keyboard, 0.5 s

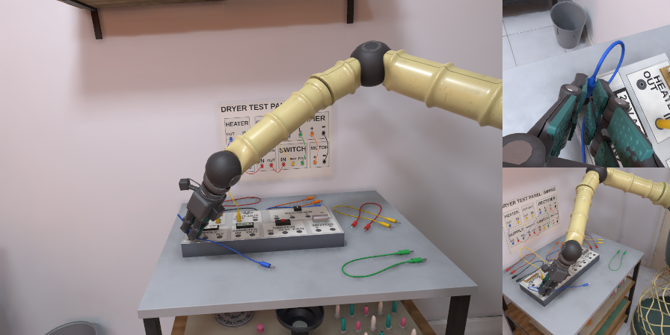R -189 419 801, -48 82 32, 56 0 83, 10. Camera 499, -2 30 95, 100 6 0

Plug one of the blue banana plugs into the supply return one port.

> d5 r7 s4 k8 l11 x10
